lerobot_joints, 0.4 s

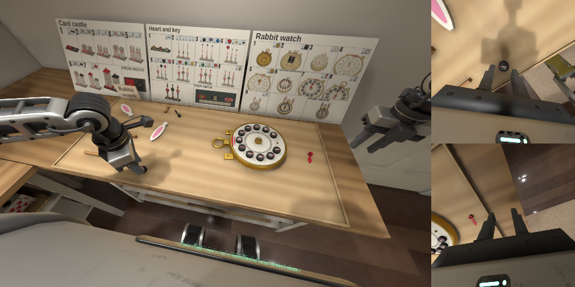R joints 66 68 -65 96 -99 94 38, 438 -380 90, 0 0 -100, -20 -98 0, 35. L joints 74 81 -92 137 -105 80 6, 280 285 45, 0 0 -100, -79 -62 0, 35. Torso joints 355. Base. Head 10 53. Camera 113 13 440, 59 10 -80, 17 -98 0
{"right_j1.pos": 66.3, "right_j2.pos": 67.6, "right_j3.pos": -65.3, "right_j4.pos": 96.3, "right_j5.pos": -98.5, "right_j6.pos": 93.6, "right_j7.pos": 38.1, "right_grip.pos": 32, "left_j1.pos": 74.0, "left_j2.pos": 81.4, "left_j3.pos": -92.2, "left_j4.pos": 137.5, "left_j5.pos": -105.0, "left_j6.pos": 79.5, "left_j7.pos": 5.6, "left_grip.pos": 32, "t1.pos": 355.1, "forward.pos": 0.0, "left.pos": 0.0, "turn_left.pos": 0.0, "pan.pos": 10.0, "tilt.pos": 53.1}

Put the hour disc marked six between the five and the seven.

{"right_j1.pos": 66.3, "right_j2.pos": 67.6, "right_j3.pos": -65.3, "right_j4.pos": 96.3, "right_j5.pos": -98.5, "right_j6.pos": 93.6, "right_j7.pos": 38.1, "right_grip.pos": 32, "left_j1.pos": 72.9, "left_j2.pos": 80.6, "left_j3.pos": -92.8, "left_j4.pos": 137.0, "left_j5.pos": -106.5, "left_j6.pos": 78.7, "left_j7.pos": 6.2, "left_grip.pos": 32, "t1.pos": 355.1, "forward.pos": -0.1, "left.pos": 0.0, "turn_left.pos": 0.0, "pan.pos": 10.0, "tilt.pos": 53.1}
